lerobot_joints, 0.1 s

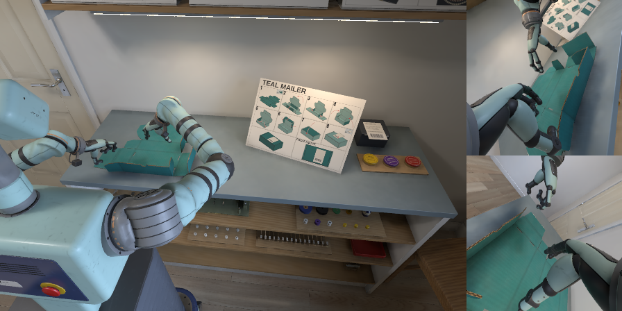R joints 61 32 -40 86 96 -84 -8, 546 -36 116, 17 -4 -99, 18 98 -1, 81, tips 13 -10 103, 18 89 104, 3 89 105. L joints 36 52 -36 129 61 -81 58, 442 132 100, 14 -10 -98, -84 52 -18, 30, tips 13 -10 91, 13 -69 92, 5 -37 62. Torso joints 279. Base. Camera -221 -430 820, 70 8 -71, 10 -99 -1
{"right_j1.pos": 61.2, "right_j2.pos": 32.2, "right_j3.pos": -39.9, "right_j4.pos": 85.8, "right_j5.pos": 95.7, "right_j6.pos": -84.3, "right_j7.pos": -8.3, "right_grip.pos": 100, "right_thumb_x.pos": 12.6, "right_thumb_y.pos": -10.4, "right_thumb_z.pos": 103.3, "right_index_x.pos": 18.2, "right_index_y.pos": 89.4, "right_index_z.pos": 104.1, "right_middle_x.pos": 3.5, "right_middle_y.pos": 89.5, "right_middle_z.pos": 105.0, "left_j1.pos": 35.7, "left_j2.pos": 51.6, "left_j3.pos": -35.7, "left_j4.pos": 129.2, "left_j5.pos": 61.3, "left_j6.pos": -80.9, "left_j7.pos": 58.4, "left_grip.pos": 37, "left_thumb_x.pos": 13.1, "left_thumb_y.pos": -10.1, "left_thumb_z.pos": 90.7, "left_index_x.pos": 12.9, "left_index_y.pos": -68.8, "left_index_z.pos": 91.6, "left_middle_x.pos": 5.0, "left_middle_y.pos": -36.9, "left_middle_z.pos": 62.5, "t1.pos": 278.6, "forward.pos": 0.0, "left.pos": 0.0, "turn_left.pos": 0.0}

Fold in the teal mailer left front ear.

{"right_j1.pos": 60.4, "right_j2.pos": 33.2, "right_j3.pos": -39.3, "right_j4.pos": 86.3, "right_j5.pos": 96.3, "right_j6.pos": -84.2, "right_j7.pos": -9.1, "right_grip.pos": 100, "right_thumb_x.pos": 12.5, "right_thumb_y.pos": -10.5, "right_thumb_z.pos": 102.8, "right_index_x.pos": 18.3, "right_index_y.pos": 89.4, "right_index_z.pos": 104.2, "right_middle_x.pos": 3.5, "right_middle_y.pos": 89.7, "right_middle_z.pos": 105.0, "left_j1.pos": 36.8, "left_j2.pos": 50.5, "left_j3.pos": -36.6, "left_j4.pos": 129.2, "left_j5.pos": 61.1, "left_j6.pos": -82.7, "left_j7.pos": 59.7, "left_grip.pos": 37, "left_thumb_x.pos": 13.0, "left_thumb_y.pos": -9.9, "left_thumb_z.pos": 90.7, "left_index_x.pos": 12.9, "left_index_y.pos": -68.9, "left_index_z.pos": 91.6, "left_middle_x.pos": 5.0, "left_middle_y.pos": -36.9, "left_middle_z.pos": 62.6, "t1.pos": 278.6, "forward.pos": 1.4, "left.pos": 19.2, "turn_left.pos": -1.9}
